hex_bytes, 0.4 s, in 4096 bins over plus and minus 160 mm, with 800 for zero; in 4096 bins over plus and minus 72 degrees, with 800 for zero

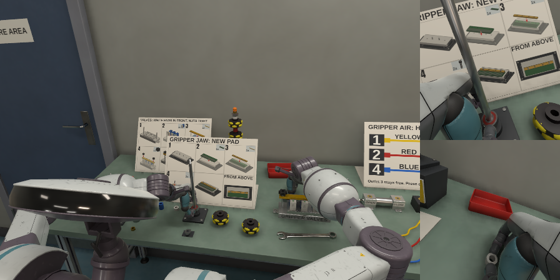R 307 799 1111, -19 98 7, 36 0 93, 7, tips 24 37 133, 26 75 136, 9 54 93. L -116 767 1002, 33 94 3, -12 7 -99, 13, tips 24 -34 134, 26 -79 135, 9 -56 79. Base. Camera 798, -3 41 91, 100 6 0

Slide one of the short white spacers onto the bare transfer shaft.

8008018027FA8017FFFFF80C8527D680F7B77D58007F97B77CD81388C800800800E397F38778357F1791821800800800800800800
